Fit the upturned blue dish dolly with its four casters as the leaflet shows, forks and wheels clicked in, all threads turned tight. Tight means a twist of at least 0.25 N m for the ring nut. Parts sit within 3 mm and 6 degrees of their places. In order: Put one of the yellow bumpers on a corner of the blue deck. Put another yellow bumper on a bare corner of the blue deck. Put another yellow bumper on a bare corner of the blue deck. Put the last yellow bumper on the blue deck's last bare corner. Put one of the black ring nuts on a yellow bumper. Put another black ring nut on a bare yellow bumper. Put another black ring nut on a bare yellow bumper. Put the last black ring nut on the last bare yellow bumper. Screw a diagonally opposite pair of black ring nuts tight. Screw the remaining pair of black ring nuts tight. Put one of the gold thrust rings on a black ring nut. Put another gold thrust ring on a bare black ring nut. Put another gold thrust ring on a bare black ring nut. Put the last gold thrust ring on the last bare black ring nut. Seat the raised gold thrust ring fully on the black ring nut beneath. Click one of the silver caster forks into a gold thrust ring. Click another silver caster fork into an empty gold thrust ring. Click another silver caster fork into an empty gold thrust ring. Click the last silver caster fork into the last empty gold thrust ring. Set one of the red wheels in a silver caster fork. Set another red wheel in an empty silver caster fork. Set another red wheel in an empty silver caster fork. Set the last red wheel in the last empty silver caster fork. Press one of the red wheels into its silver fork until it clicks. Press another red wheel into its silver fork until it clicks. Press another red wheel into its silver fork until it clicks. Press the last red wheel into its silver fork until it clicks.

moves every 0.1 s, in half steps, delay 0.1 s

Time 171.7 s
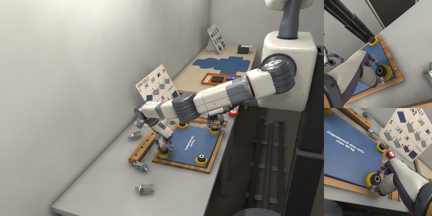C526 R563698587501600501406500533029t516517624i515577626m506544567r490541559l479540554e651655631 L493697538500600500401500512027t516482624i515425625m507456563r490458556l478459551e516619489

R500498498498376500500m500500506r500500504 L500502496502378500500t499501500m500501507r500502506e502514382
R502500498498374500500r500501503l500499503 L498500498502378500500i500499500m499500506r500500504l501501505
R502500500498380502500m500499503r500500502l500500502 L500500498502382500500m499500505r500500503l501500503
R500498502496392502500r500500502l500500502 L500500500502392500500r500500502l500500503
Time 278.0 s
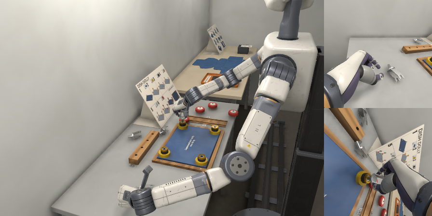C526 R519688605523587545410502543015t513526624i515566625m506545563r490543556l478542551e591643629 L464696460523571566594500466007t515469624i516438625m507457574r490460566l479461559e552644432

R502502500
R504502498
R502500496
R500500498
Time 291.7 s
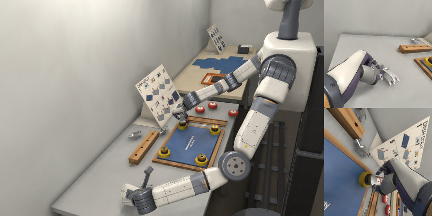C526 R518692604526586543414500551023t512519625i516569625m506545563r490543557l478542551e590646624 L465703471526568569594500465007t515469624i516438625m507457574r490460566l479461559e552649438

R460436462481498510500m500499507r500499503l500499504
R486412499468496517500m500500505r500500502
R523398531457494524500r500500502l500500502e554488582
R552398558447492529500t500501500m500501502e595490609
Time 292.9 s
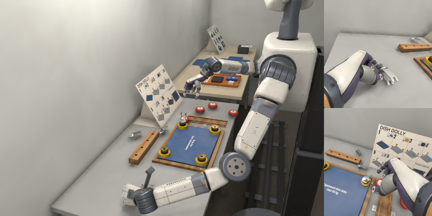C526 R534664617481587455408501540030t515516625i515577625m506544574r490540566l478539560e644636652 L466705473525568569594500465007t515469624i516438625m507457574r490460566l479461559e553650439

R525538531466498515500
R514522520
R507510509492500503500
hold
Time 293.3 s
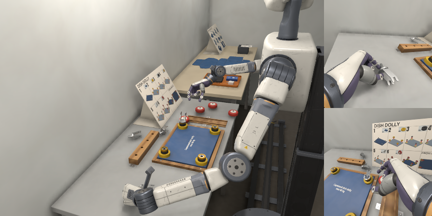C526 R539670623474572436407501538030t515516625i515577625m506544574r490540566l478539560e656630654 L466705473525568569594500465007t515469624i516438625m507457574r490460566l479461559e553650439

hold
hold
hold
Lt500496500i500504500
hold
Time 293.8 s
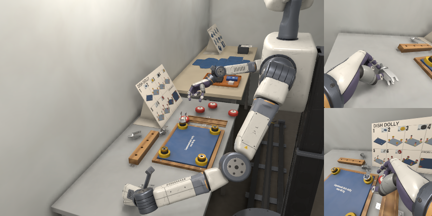C526 R539671623474572435407501538030t515516625i515577625m506544574r490540566l478539560e657630654 L466705473525568569594500465007t515469624i516438625m507457574r490460566l479461559e553650439

hold
Lt500496500i501504500
Li501504500
Lt499497500i500504500
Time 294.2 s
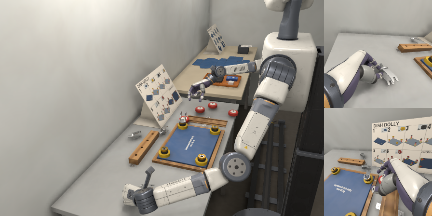C526 R539671623474572435407501538030t515516625i515577625m506544574r490540566l478539560e657630654 L466705473525568569594500465001t515465624i516442625m507457574r490460566l479461559e553650439

Lt499496500i500504500
Li500504500
Lt501497499i501504499
Lt502489496i502511495m500500498r500499498l500500498
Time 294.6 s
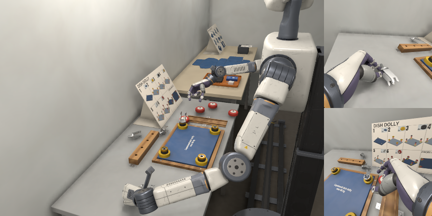C526 R539671623474572435407501538030t515516625i515577625m506544574r490540566l478539560e657630654 L466705473525568569594500465000t515462625i516445626m507457574r490460566l479461559e553650439

Lt502482492i503518491m500500497r500500497
Lt502481492i503518491m500500497l501500497
Lt502481492i503519492m500500497r500500497
Lm500500497r500500497l501499498
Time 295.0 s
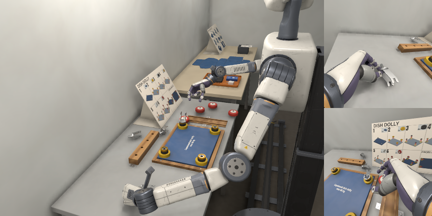C526 R539671623474572435407501538030t515516625i515577625m506544574r490540566l478539560e657630654 L466705473525568569594500465000t515461624i517446625m507457571r490460563l479461557e553650439

Lm500500497l500500498
Li499519491m500500497r500500497l500500498
Lt502482493m500500497l500500498
hold
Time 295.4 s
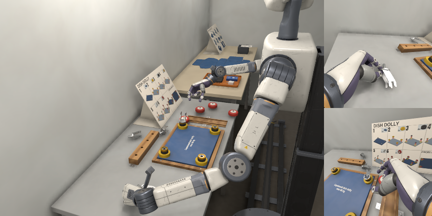C526 R539671623474572435407501538030t515516625i515577625m506544574r490540566l478539560e657630654 L466705473525568569594500465000t515460623i519447625m507456567r490460560l479461554e553650439

L502482502t504482493m500500497r500499498l500499498
L503450508498500500500
L513430528490500501500
L530430559480500502500i503518491m500499498r499499499l500499499
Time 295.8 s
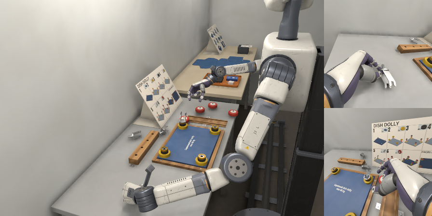C526 R539671623474572435407501538030t515516625i515577625m506544574r490540566l478539560e657630654 L466702473526568569594500465000t514461624i517447625m507456564r491459558l479460552e554650437

L547440591472500503500
L557444611467500505500
L558446617465500504500t505481493r500499499l500499499
L560452621465500504500
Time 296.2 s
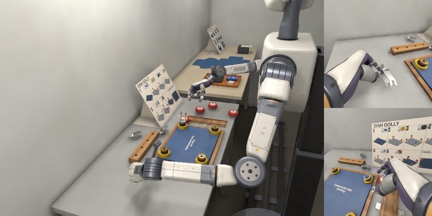C526 R539671623474572435407501538030t515516625i515577625m506544574r490540566l478539560e657630654 L475689490523581553594495466000t514461624i516447625m507455563r490459557l478459552e563647427

L562458623463498504500
L561466625463498504500
L559472625461498504500
L559480627461500504500
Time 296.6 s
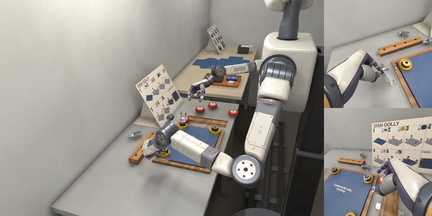C526 R539671623474572435407501538030t515516625i515577625m506544574r490540566l478539560e657630654 L486683509521591535594491468000t514461624i516447625m507455563r490458556l478458551e560648430

L561488625459500504500
L561496625459498504500
L562504623461498504500
L560512623461500504500
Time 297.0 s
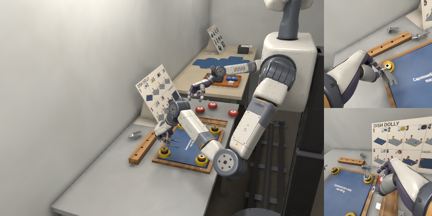C526 R539671623474572435407501538030t515516625i515577625m506544574r490540566l478539560e657630654 L497680532518598510595485472000t515461624i516447625m507455563r490458556l478458551e550655450

L558518617463500504500
L553520608465500504500
L550524598468500503500t505481492i503518492r500499500
L543524587472500503500
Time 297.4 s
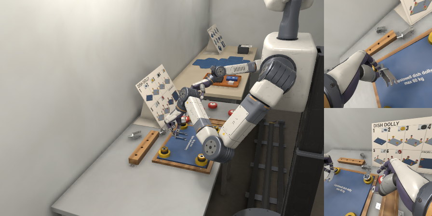C526 R539671623474572435407501538030t515516625i515577625m506544574r490540566l478539560e657630654 L508683554515598486596482476000t515461624i516447625m507455563r490458556l478458551e546657478

L538524574476500501500
L530528559482500502500
L521534544486500501500i499519491
L513540526
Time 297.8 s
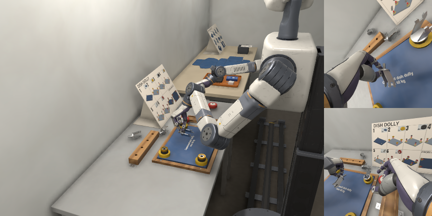C526 R539671623474572435407501538030t515516625i515577625m506544574r490540566l478539560e657630654 L516689569513594469596480480000t516460624i521447625m507455562r490457556l478458551e548655500

L505540511t505482493
L502534500i503518492
L500524498
hold
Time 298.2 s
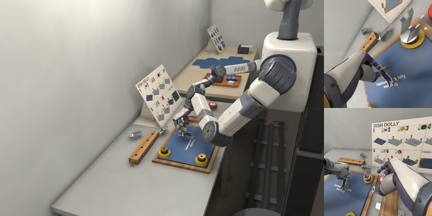C526 R539671623474572435407501538030t515516625i515577625m506544574r490540566l478539560e657630654 L518695571513593467596479480000t517461624i516447625m507455562r490457556l478458551e549656501

L500504500
hold
hold
Lt503484494i503517493
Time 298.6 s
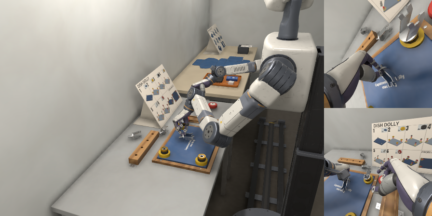C526 R539671623474572435407501538030t515516625i515577625m506544574r490540566l478539560e657630654 L518697571513593467596479480000t517460624i516446625m507455562r490457556l478458551e550656500

Lt501493497i501508497
Lt500501500i500499500
Lt500503500i500498500
Lt500504500i499496500
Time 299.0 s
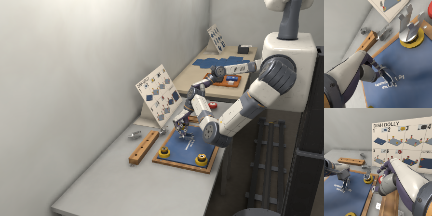C526 R539671623474572435407501538030t515516625i515577625m506544574r490540566l478539560e657630654 L518697571513593467596479480000t516462624i516445625m507455562r490457556l478458551e550656500

Lt500513500i499487499m500500502r500502502l500501501
Lt500522500i499478499m500501507r500501504l501502505
Lt499518500i499482500m500501505r500503505l500502503
L500502500498498500500t499511500m500501508r500501506l501502505
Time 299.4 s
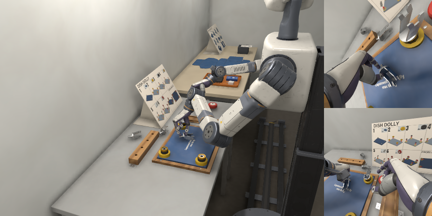C526 R539671623474572435407501538030t515516625i515577625m506544574r490540566l478539560e657630654 L518697571513593467596479480013t516473624i515433625m507456565r490459558l478459552e550656500

Lm500500506l500500503
L500500500r500500504l500500503
Ll500500502
Lm500500501r500500502
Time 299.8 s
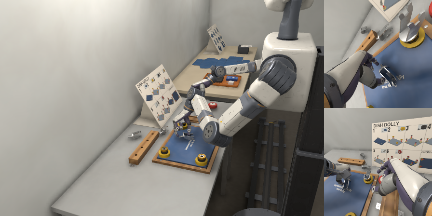C526 R539671623474572435407501538030t515516625i515577625m506544574r490540566l478539560e657630654 L518697571514593466596479481029t515484624i515423625m507457573r490460564l478460557e550656501

Ll501500501
Ll501500501
L497478508
L492448515500500502500
L494412517500512504500e470472517
L503394510497528506500e461470504
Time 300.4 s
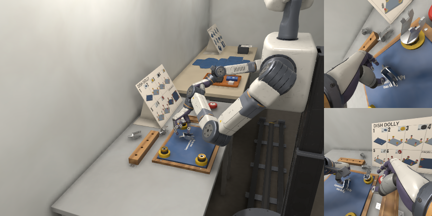C526 R539670623474572435407501538030t515516625i515577625m506544574r490540566l478539560e657630654 L517693572513593466596480481029t515484624i515423625m507457574r490460566l479461559e549655503

L512390503497550508500e455470485
L518396498497568510500e455472471
L521418494499578512500e456476455
L523440492499582512500e460480443
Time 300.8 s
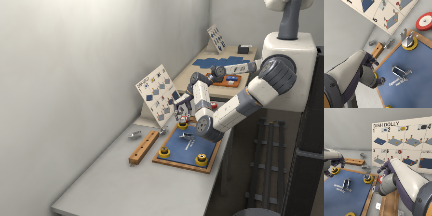C526 R539671623474572435407501538030t515516625i515577625m506544574r490540566l478539560e657630654 L518673573498593464588484455029t515484624i515423625m507457574r490460566l479461559e541650501

L523472492501582512500
L521498492503582512500
L521528490507582511500
L519550490507582509500
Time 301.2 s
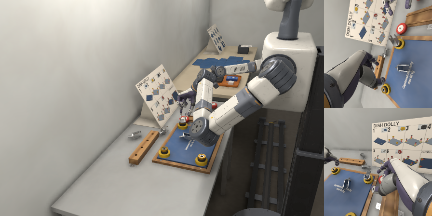C526 R539671623474572435407501538030t515516625i515577625m506544574r490540566l478539560e657630654 L522666572469592474547491412029t515484624i515423625m507457574r490460566l479461559e534647484

L517566490509576507500
L513574489509568507500
L509568491508552505500
L507556495506540503500
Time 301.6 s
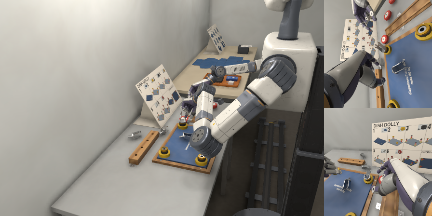C526 R539670623474572435407501538030t515516625i515577625m506544574r490540566l478539560e657630654 L524677571457590497501498400029t515484624i515423625m507457574r490460566l479461559e534646467

L504536498504524500500
L502518498502512500500
hold
hold
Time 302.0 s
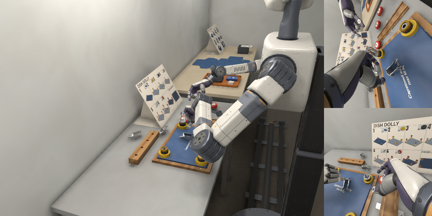C526 R539671623474572435407501538030t515516625i515577625m506544574r490540566l478539560e657630654 L525683571456590506486499401029t515484624i515423625m507457574r490460566l479461559e534645463

hold
L508520505501492514500
L515540508499486530500
L525556511500482540500
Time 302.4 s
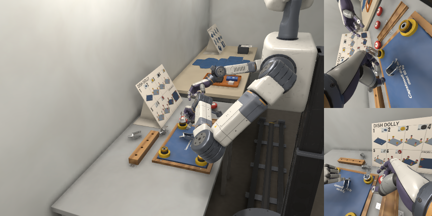C526 R539671623474572435407501538030t515516625i515577625m506544574r490540566l478539560e657630654 L526686571451587505489499401029t515484624i515423625m507457574r490460566l479461559e538649464

L521554510500480540500e560554526
L507554507501484532500
L490550503500490522500
L478542500
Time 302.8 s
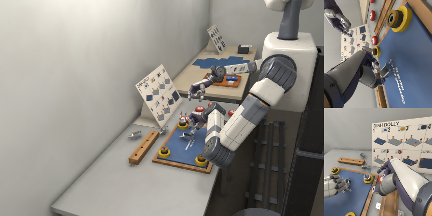C526 R539670623474572435407501538030t515516625i515577625m506544574r490540566l478539560e657630654 L527695573432574498500498400029t515484624i515423625m507457574r490460566l479461559e547657468

L478530500500498504500
L484514498
L494506499
hold
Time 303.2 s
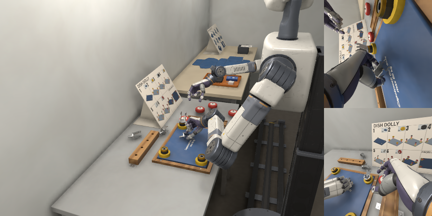C526 R539671623474572435407501538030t515516625i515577625m506544574r490540566l478539560e657630654 L524700572430571497502497400029t515484624i515423625m507457574r490460566l479461559e547657468

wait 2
Lt500488500i501512500
hold
Lt500489500i501512500
Lt500496500i500501500
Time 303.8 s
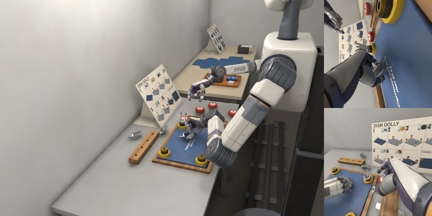C526 R539671623474572435407501538030t515516625i515577625m506544574r490540566l478539560e657630654 L524700572430571497502497400016t515475624i515432626m507457574r490460566l479461559e547657468

Lt500496499i500507498m500500499r500500499
Lt501489497i502513496m500500497r500500497l500500497
Lt501485495i502518494
Li502516495m500500497r500500497
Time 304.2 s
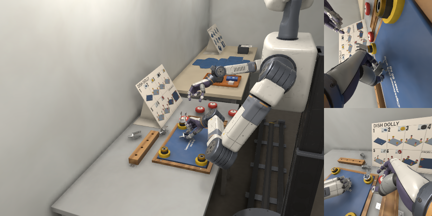C526 R539671623474572435407501538030t515516625i515577625m506544574r490540566l478539560e657630654 L524700572430571497502497400015t515475624i515433625m507457573r490460565l479461559e547657468

Lt501483495i502518495m500500497r500500497l501499498
Lm500500497l501499498
Lm500500497r500500497l501499498
Lm500500497r500500497l500500498
